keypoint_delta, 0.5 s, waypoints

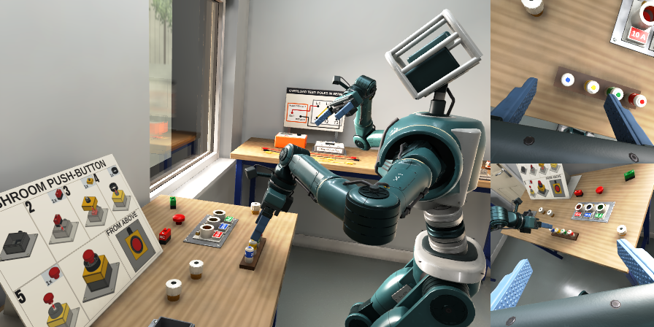R 293 150 1239, -68 56 -47, -35 32 88, 110. L 58 398 872, -36 93 5, 15 0 99, 87. Base. Camera 506, 1 25 97, 100 -6 0

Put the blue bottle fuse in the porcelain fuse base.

L484526497492499448508500551 B500500500
